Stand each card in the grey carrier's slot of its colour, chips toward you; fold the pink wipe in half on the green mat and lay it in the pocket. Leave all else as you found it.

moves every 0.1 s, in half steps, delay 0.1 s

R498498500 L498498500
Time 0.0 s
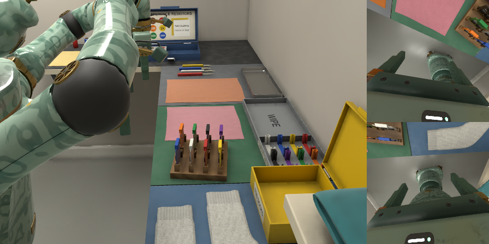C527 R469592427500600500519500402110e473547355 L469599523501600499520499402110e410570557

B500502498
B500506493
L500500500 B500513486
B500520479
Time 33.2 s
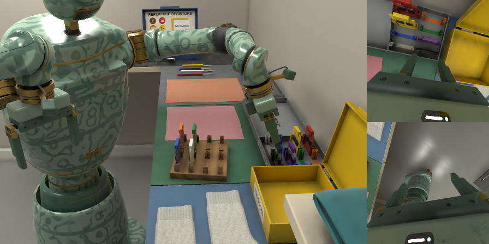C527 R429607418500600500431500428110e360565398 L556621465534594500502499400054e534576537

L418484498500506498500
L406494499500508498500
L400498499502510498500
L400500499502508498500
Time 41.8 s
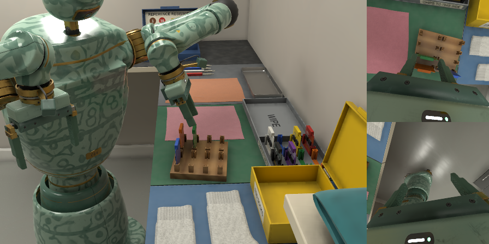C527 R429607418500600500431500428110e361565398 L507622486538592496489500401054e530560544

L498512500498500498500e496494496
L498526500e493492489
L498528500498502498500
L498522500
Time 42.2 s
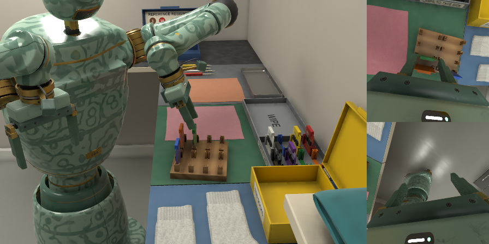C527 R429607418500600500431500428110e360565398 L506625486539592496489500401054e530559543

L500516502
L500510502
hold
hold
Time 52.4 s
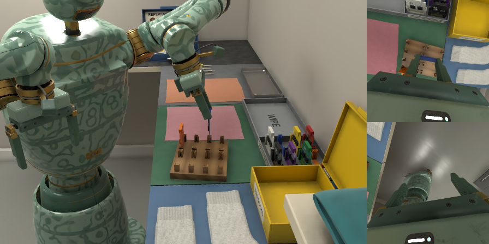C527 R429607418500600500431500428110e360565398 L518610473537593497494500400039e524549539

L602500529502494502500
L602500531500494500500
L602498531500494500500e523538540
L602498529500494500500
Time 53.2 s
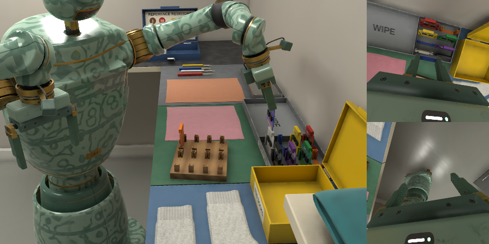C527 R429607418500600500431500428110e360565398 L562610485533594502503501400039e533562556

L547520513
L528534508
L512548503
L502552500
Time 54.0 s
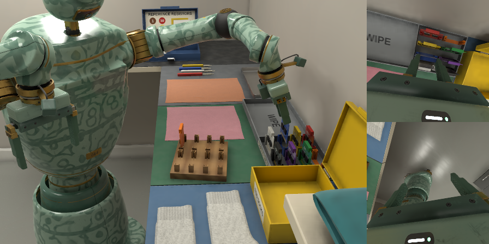C527 R429607418500600500431500428110e360565398 L571622488534594502503501400039e536571557

L498510500498502500500
L498524500496502500500
L498528502496500500500
L498526502
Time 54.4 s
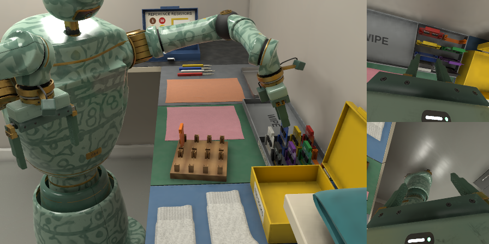C527 R429607418500600500431500428110e360565398 L571626488534594500503499400039e536572558

L498526500
L496526500
L496520500
L496512500
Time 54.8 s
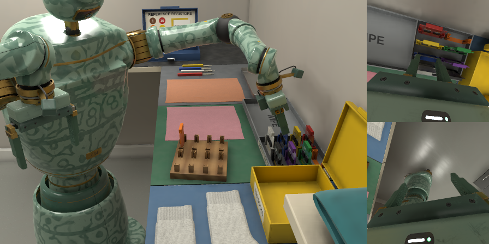C527 R430607418500600500431500428110e361565398 L571631488535594500503499400039e537575559

L496506500
L496502500500500502515
hold
hold
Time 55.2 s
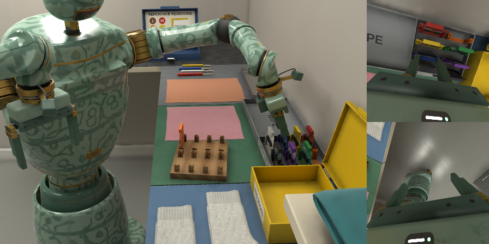C527 R429607418500600500431500428110e361565398 L571633488535594500503499400053e537576558

hold
L500496502
L498484502
L492466501
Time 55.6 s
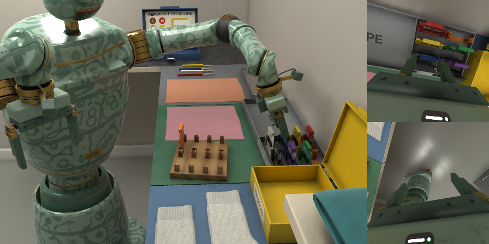C527 R429607418500600500431500428110e360565398 L571632488534594500503499400054e537576558

L482448501
L472440500
L450452500500502500500
L428470501500504500500
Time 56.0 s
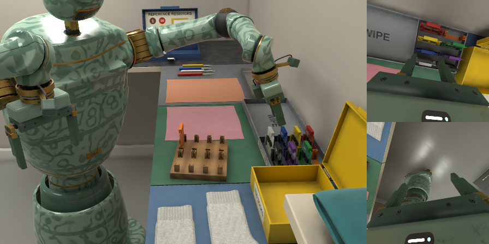C527 R429607418500600500431500428110e360565398 L566621488535594499503498400054e536571559

L408486502502506498500
L396494499502508498500
L392498500502508500500
L392500500502506500500
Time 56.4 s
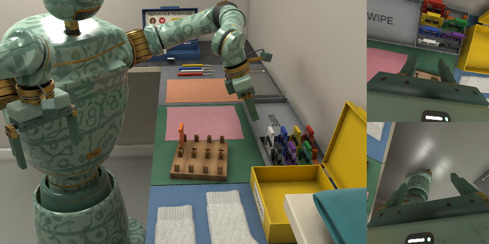C527 R429607418500600500431500428110e361565398 L546619487536593498498499400054e534565561

L392500500500506500500
L394500501500506500500
L392500500502506500500
L394500501502506500500
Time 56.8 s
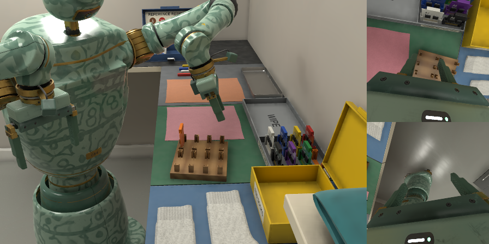C527 R429607418500600500431500428110e361565398 L523619488537593496493499400054e531558556

L400502501502506500500
L410506502502506500500
L424512501
L438516500
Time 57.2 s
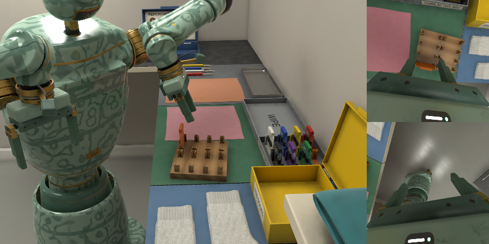C527 R429607418500600500431500428110e361565398 L503620488538592496489500401054e526550546

L464512501
L488504501
hold
hold
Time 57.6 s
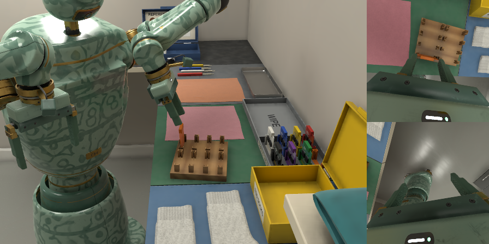C527 R429607418500600500431500428110e361565398 L497622488538593496489500401054e523547540

L498514500498500498500e495500490
L496528498498500496500e489492481
L498528500
L498524502
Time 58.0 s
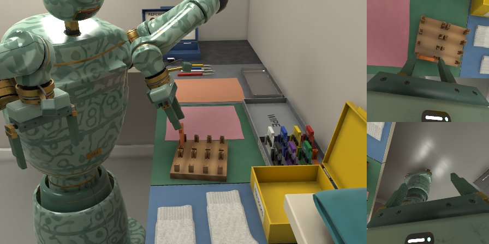C527 R429607418500600500431500428110e360565398 L497626487539592496489500401054e521547537

L498518502
L500512500
hold
hold
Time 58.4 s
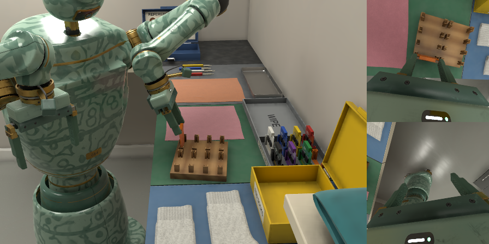C527 R429607418500600500431500428110e361565398 L497629487539592496489500401054e522548536

L500498502500500498477
hold
hold
hold
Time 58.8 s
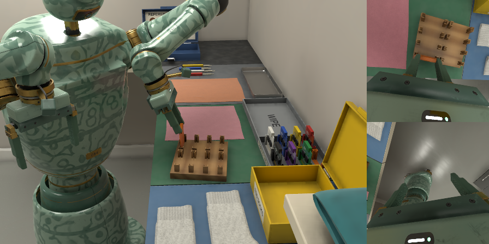C527 R429607418500600500431500428110e360565398 L497629487540592496489500401039e522548535

L498498500
L498484500
L498464500
L496446500
L496436500
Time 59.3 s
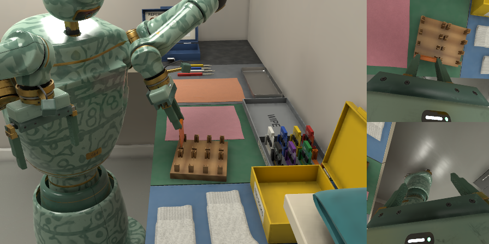C527 R429607418500600500431500428110e361565398 L496624487540592496489500401039e521546537

L502434500
L514440497
L543460491500498502500e514506533
L571480485500496502500e530528530
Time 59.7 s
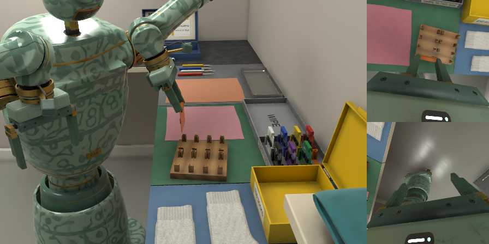C527 R429607418500600500431500428110e360565398 L498611487540592495489500401039e518539544

L592492480500494502500e532536526
L596498479e531538520
L600500479500496500500
L602500479500494500500
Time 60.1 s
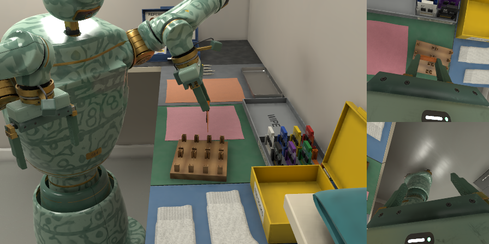C527 R429607418500600500431500428110e360565398 L518609482537593497492500400039e524546550

L602500479498494500500
L600500477498496500500
L602500477500496500500
L600500477500496500500
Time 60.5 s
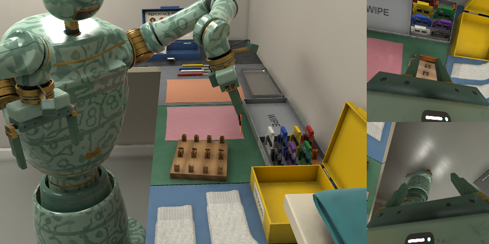C527 R429607418500600500431500428110e360565398 L543609477535593499497500400039e530555550

L600500477498496500500
L602498477498494500500
L602498477
L600500477500496498500
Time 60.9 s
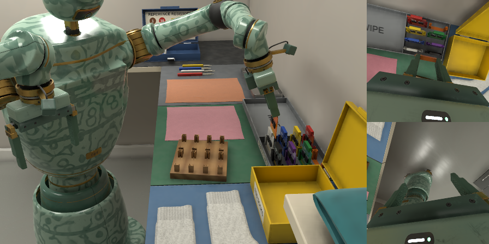C527 R429607418500600500431500428110e360565398 L562609473534594500500500400039e531560545

L596500477500496498500
L592498476
L578500479498498498500
L565506485
